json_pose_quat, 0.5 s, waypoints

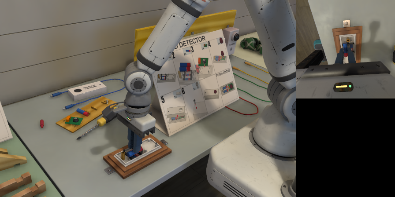R 330 323 60, 0 1 -100, 100 -2 0, 13. Base. Camera -181 774 631, 62 -60 -51, -66 -74 6
{"arm": {"position": [0.330, 0.323, 0.060], "rotation": [0.001, -0.714, -0.700, -0.003], "gripper": 0.013}, "base": [0.000, 0.000, 0.000]}

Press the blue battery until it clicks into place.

{"arm": {"position": [0.329, 0.318, 0.049], "gripper": 0.008}}
